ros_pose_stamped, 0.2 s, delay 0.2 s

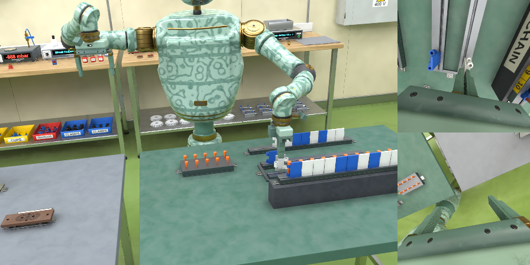R 383 -370 1239, 0 0 -100, 0 -100 0, 110. L 521 306 946, 1 0 -100, 99 17 1, 3. Camera 1748 114 1590, -91 -7 -41, -6 100 -6
right_pose: {position: {x: 0.3827, y: -0.3696, z: 1.2394}, orientation: {x: -1.000, y: 0.001, z: 0.001, w: 0.000}}
right_gripper: {position: 0.1100}
left_pose: {position: {x: 0.5210, y: 0.3057, z: 0.9461}, orientation: {x: 0.646, y: 0.764, z: 0.001, w: 0.003}}
left_gripper: {position: 0.0027}

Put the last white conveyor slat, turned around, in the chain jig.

right_pose: {position: {x: 0.3825, y: -0.3695, z: 1.2396}, orientation: {x: -1.000, y: 0.001, z: 0.001, w: 0.000}}
left_pose: {position: {x: 0.4980, y: 0.3031, z: 0.9976}, orientation: {x: 0.865, y: 0.502, z: -0.001, w: 0.001}}
left_gripper: {position: 0.0000}
